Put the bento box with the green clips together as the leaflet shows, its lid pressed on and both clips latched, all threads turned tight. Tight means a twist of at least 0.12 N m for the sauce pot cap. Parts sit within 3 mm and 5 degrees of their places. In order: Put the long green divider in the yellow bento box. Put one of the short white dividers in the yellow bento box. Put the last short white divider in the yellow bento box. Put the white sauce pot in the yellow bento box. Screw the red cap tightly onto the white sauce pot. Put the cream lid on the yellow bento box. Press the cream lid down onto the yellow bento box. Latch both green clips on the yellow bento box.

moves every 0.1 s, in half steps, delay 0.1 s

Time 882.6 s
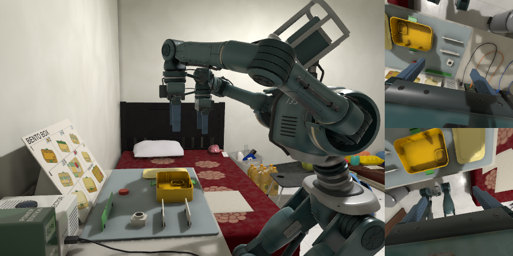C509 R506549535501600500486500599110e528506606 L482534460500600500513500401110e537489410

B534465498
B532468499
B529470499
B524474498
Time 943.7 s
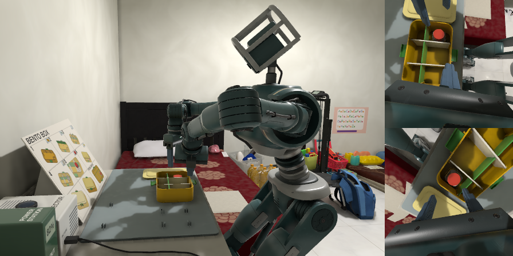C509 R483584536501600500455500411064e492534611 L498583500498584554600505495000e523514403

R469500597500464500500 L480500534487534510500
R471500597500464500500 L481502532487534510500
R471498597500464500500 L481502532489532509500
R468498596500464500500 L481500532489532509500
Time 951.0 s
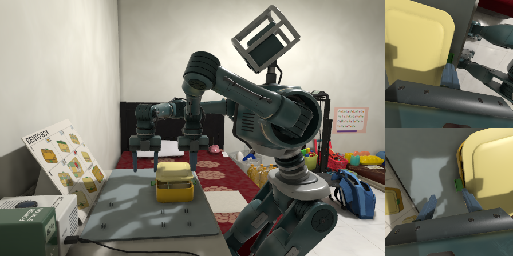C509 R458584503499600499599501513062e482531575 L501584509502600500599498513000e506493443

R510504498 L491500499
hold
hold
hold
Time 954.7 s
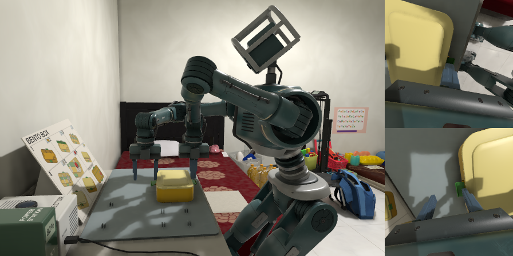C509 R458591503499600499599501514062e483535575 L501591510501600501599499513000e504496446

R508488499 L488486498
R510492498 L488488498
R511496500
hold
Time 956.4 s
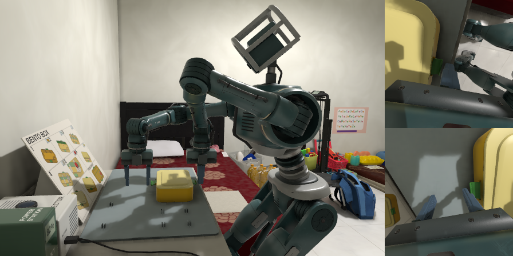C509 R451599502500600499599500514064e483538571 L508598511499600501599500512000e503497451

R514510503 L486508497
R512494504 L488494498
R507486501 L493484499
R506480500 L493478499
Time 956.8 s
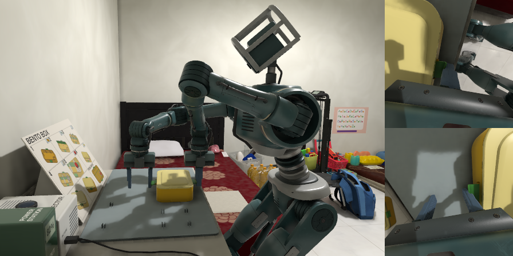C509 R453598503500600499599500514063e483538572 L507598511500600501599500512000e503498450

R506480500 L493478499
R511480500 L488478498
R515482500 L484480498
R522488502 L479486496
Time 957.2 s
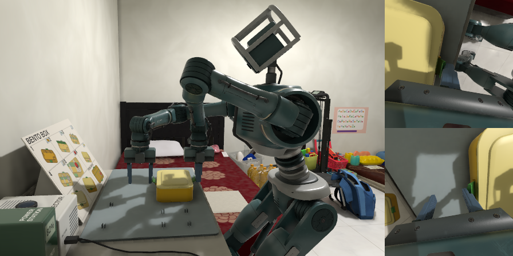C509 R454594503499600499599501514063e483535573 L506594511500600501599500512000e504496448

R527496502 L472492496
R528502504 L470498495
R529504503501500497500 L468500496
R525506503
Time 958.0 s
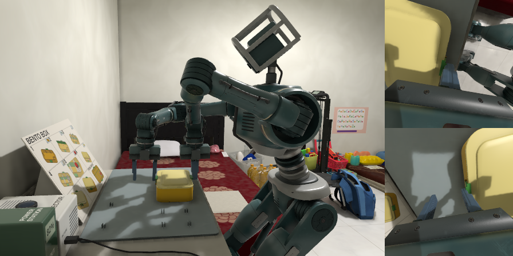C509 R457592504497600499599503512060e483535576 L503592510503600501599497512000e504496446

R487494495501496493510 L511492500499498507540
R478464494 L522462502498498505540e517462504
R477428497 L525428503499500503540e527450491
R484408498 L518410501501500502540e532448478
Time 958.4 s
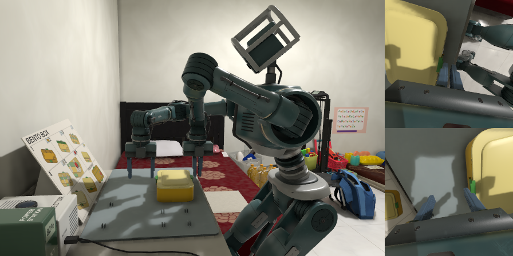C509 R453585503500600499599500514070e482531573 L506585511500600500599500513016e507490446

R490406498 L511406500500500500540
R495418498 L509420501500500500540
R496438502 L506440500500500500535
R498468501 L504468498
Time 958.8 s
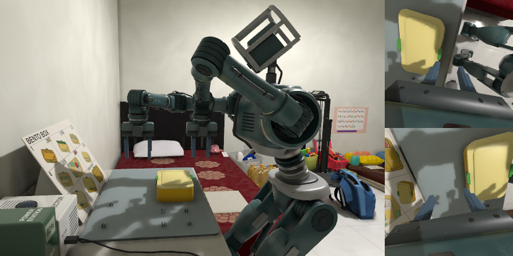C509 R451568503500600499599500514070e482522571 L508568511499600501599501513052e512483441

hold
hold
hold
hold
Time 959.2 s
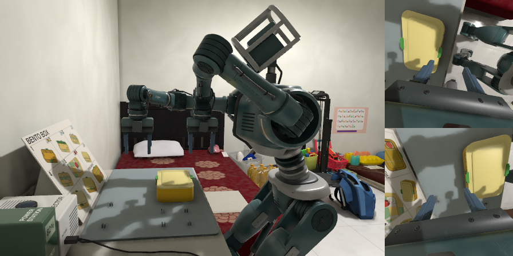C509 R451567502500600499599500514070e482522571 L508566511499600501599501513069e513482441

hold
hold
hold
hold
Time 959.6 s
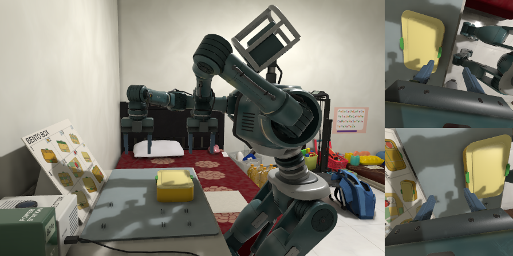C509 R451567502500600499599500514070e482522571 L508567511499600501599501513069e513482441

hold
hold
hold
hold
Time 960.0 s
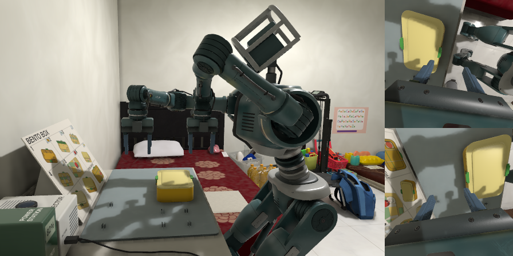C509 R451567502500600499599500514070e482522571 L508567511499600501599501513069e513482441

done
